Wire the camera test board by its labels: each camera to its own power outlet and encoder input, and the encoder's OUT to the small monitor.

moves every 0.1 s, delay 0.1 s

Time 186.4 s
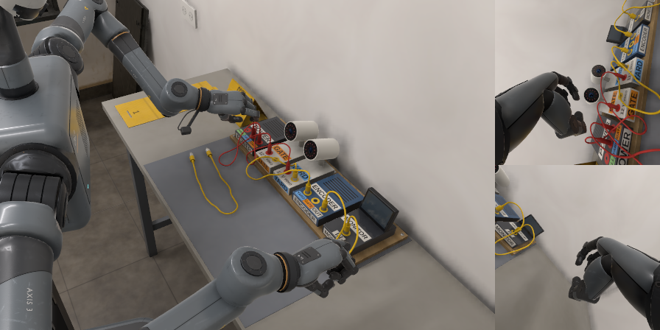C541 R548674378559581502568450554013t517526608i526566609m506544575r487540567e438638304 L505684523552575541415547522012t518474607i526434609m506456575r487459566e393619555

L497486511490499500500
L499494506495499500500
hold
hold
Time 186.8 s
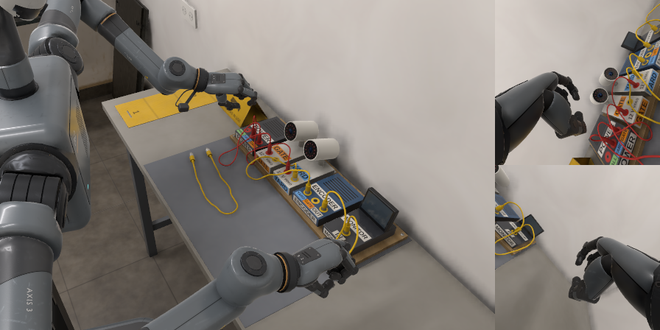C541 R548674378559581502568450554013t517526608i526566609m506544575r487540567e438638304 L503678527551581528414550512012t518474607i526434609m506456575r487459566e387611553

hold
B500500501
B500500508
B500500521
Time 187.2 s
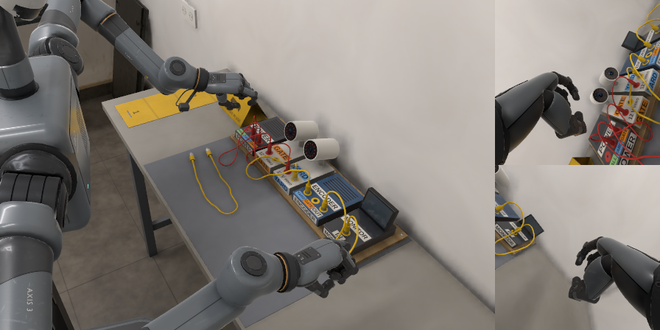C541 R548674378559581502568450554013t517526608i526566609m506544575r487540567e438638304 L503678528551581529414550512012t518474607i526434609m506456575r487459566e387611553

R500500501 L499500501 B500500537
B500500551
R500499503 L499500502 B500500561
B500500569
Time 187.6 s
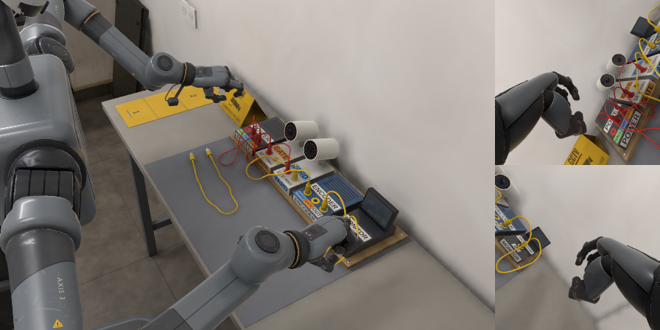C541 R553675397558581509561450561013t517526608i526566609m506544575r487540567e449638309 L490678540547581534413549502012t518474607i526434609m506456575r487459566e375611552

L499500501 B500500573
B500500575
B500500573
B500500569
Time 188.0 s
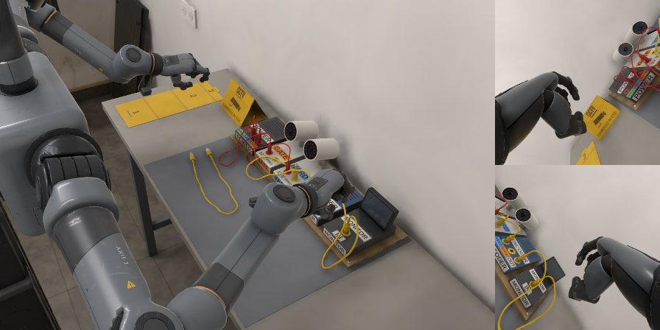C541 R555674432555581521546450573013t517526608i526566609m506544575r487540567e471638324 L463678559539581544415549483012t518474607i526434609m506456575r487459566e348610546

B500500560
B500500549
L501499499 B500500536
R501500498 B500500521
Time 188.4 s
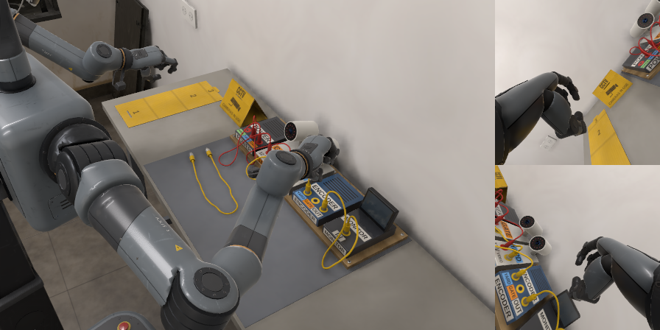C541 R550674460551581530533450580013t517526608i526566609m506544575r487540567e488638341 L439678569531581549419550469012t518474607i526434609m506456575r487459566e326610536

L502500499 B500500507
R501501498 L502500499
hold
R500500499
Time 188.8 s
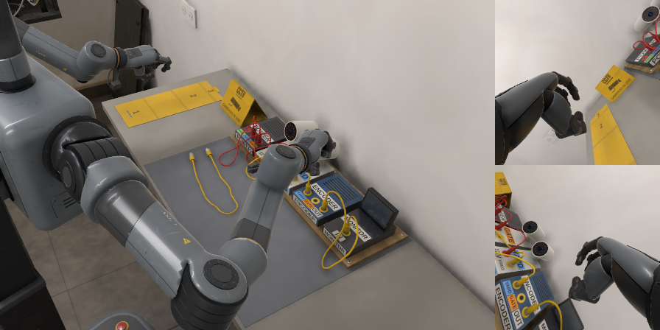C541 R550674463550581531531450581013t517526608i526566609m506544575r487540567e491638344 L436678570530581550420550467012t518474607i526434609m506456575r487459566e322611533

hold
hold
hold
hold
R495502504501502502500
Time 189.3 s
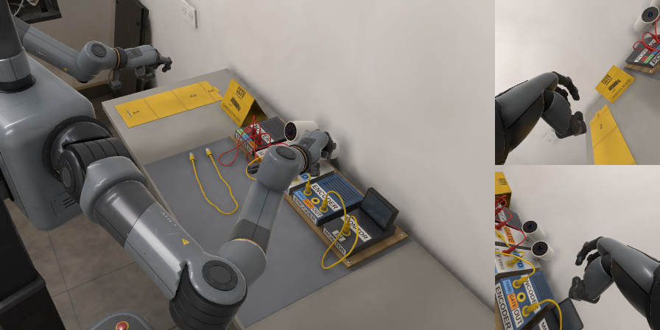C541 R550674463550581531532450580013t517526608i526566609m506544575r487540567e491638344 L436678570530581550420550467012t518474607i526434609m506456575r487459566e322611534

R487505509501504504500
R478509515502506507500
R469513522503508510500
R460517528504511514500
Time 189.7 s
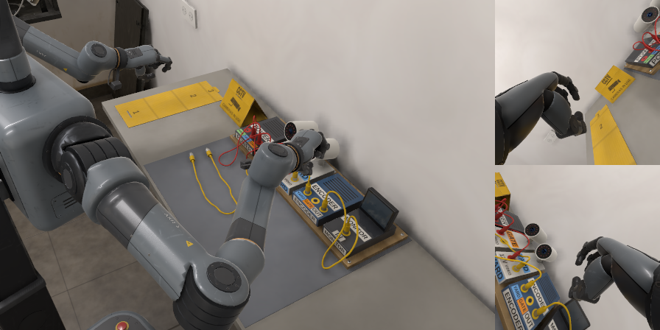C541 R545677466547583530539450578013t517526608i526566609m506544575r487540567e492642346 L436678570530581550419550467012t518474607i526434609m506456575r487459566e322611534

R454520533504513516500e508545533
R451521535505514517500e504551541
R450521536505514517500e498553547
R449521535504514517500e492550551
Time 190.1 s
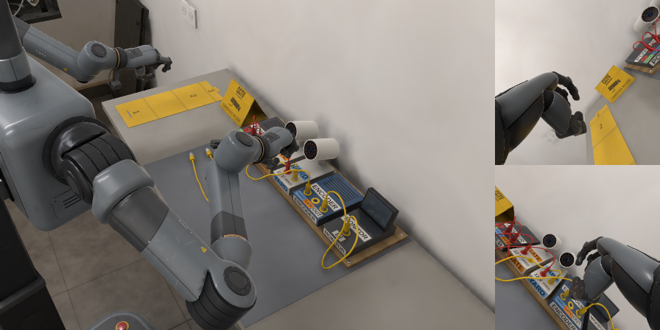C541 R525685479532590528562457566013t517526608i526566609m506544575r487540567e494661359 L436678570529581550420549467012t518474607i526434609m506456575r487459566e322611534

R449522535504514518500e486546553
R450522535505514518500e480540552
R449522535505514517500e475535551
R449522535505514517500e471529550
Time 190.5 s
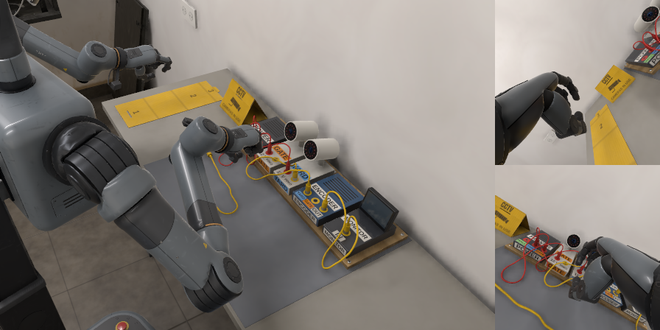C541 R505694492516594529581471550013t517526608i526566609m506544575r487540567e488681381 L436678570529581550420549467012t518474607i526434609m506456575r487459566e322611534

R450522535505514517500e467524547
R451522534504513517500e465519542
R453522532504512515500e466514537
R458522528504509513500e473509530
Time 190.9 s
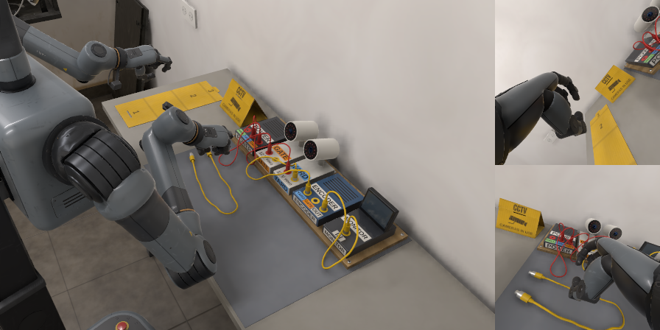C541 R482703507499594533595490530013t517526608i526566609m506544575r487540567e474691401 L436678570529581550420549467012t518474607i526434609m506456575r487459566e322611534

R465521524503507509500e490501524
R474519518502504506500e504495518
R483516512501502503500e509494513
R490512507e505497507
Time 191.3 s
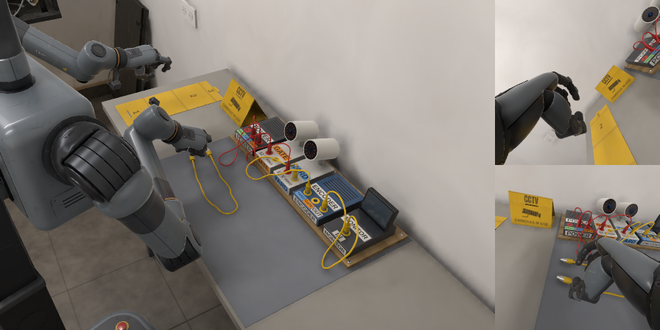C541 R464713519488591539598506517013t517526608i526566609m506544575r487540567e468692412 L436678570530581550420550467012t518474607i526434609m506456575r487459566e322611534

R495507503e501499503
R497503501
R499501500
hold
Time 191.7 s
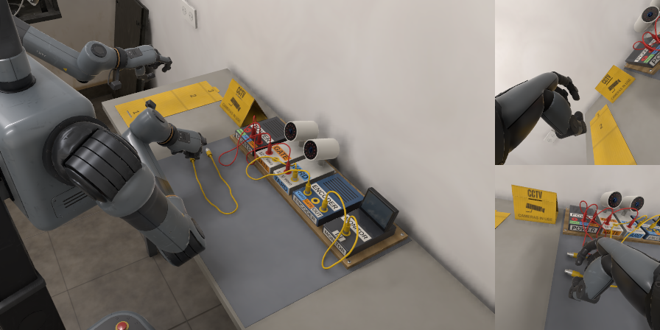C541 R460717521487591539598507516013t517526608i526566609m506544575r487540567e469692414 L436678570530581550420550467012t518474607i526434609m506456575r487459566e322611534

hold
R500500500
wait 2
R502504500500501500500
R504508500500503500500
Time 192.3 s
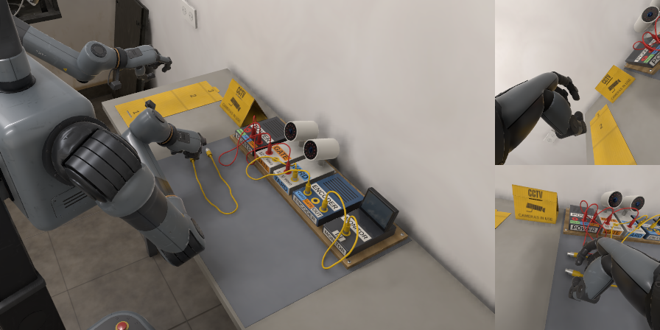C541 R460717521487591539598507516013t517526608i526566609m506544575r487540567e469692414 L436678570530581550420550467012t518474607i526434609m506456575r487459566e322611534

R506513499500505500500
R507516499500506500500
R506518499500505500500
R503516499
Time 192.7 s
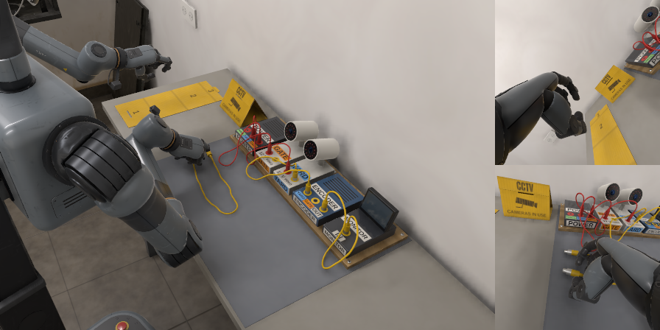C541 R463723521490591540599507509013t517526608i526566609m506544575r487540567e467692414 L436678570530581550420550467012t518474607i526434609m506456575r487459566e322611534

R501511499
R501507500
R500503500
hold
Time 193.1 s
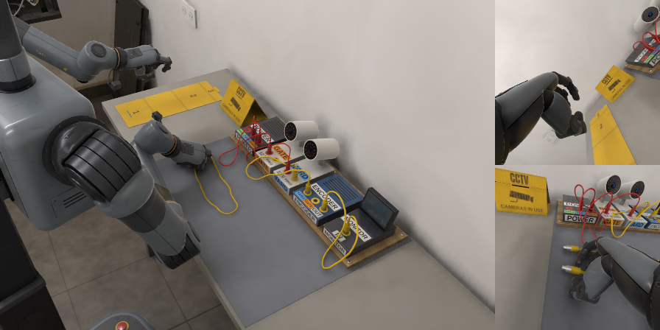C541 R464727521490591540599507508013t517526607i526566609m506544575r487540567e467693413 L436678570530581550420550467012t518474607i526434609m506456575r487459566e322611534

Rt500502500i500498500
Rt500504500i500496500
Ri500496500
Ri500496500
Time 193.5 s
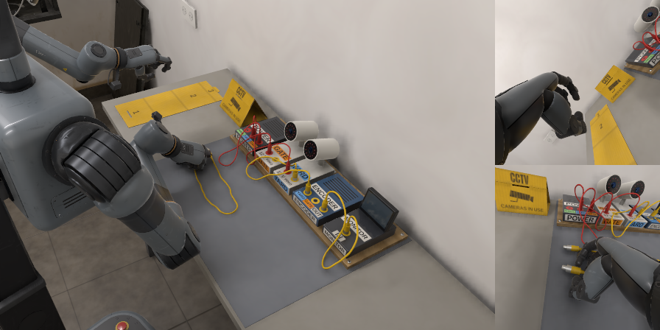C541 R463727521490591540599507508010t518528607i525564609m506544575r487540567e467693413 L436678570530581550420550467012t518474607i526434609m506456575r487459566e322611534

Rt500503500i500496500
Ri500496500
Rt499503500i499496500
Ri499495500
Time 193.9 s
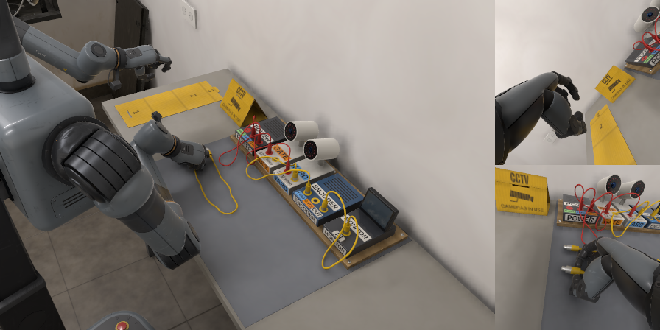C541 R463727521490591540599507508005t518531607i525559609m506544575r487540567e466693413 L436678570530581550420550467012t518474607i526434609m506456575r487459566e322611534

Rt499500500i500501500
Rt500504498i499495497m500500498r500500499
Rt501511496i499490494m500500497r500500497
Rt502515494i499485492
